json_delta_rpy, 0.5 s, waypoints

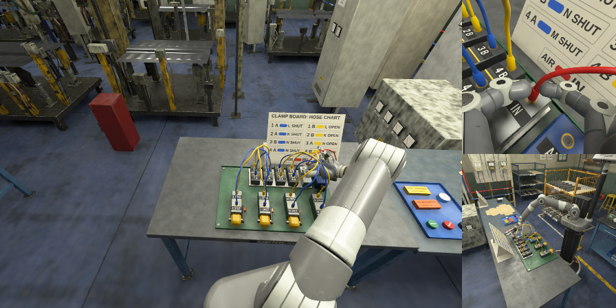R 634 -415 97, 78 42 -47, 52 -85 9, 8, tips 0 -22 158, 30 124 157, 0 10 160, -30 123 158. Base. Head -13 45. Camera 19 138 905, 69 -16 -71, -22 -97 0

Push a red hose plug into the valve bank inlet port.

{"arm": {"position": {"x": -0.4, "y": 3.9, "z": -12.4}, "grip": 0.00, "thumb": {"thumb_x": 0.0, "thumb_y": 19.6, "thumb_z": -10.3}, "index": {"index_x": 0.0, "index_y": -7.0, "index_z": 5.9}, "middle": {"middle_x": 0.0, "middle_y": -26.9, "middle_z": -19.7}, "ring": {"ring_x": 0.0, "ring_y": -6.4, "ring_z": 5.4}}, "base": {"forward": 0.1, "left": 0.0, "turn_left": 0.0}}
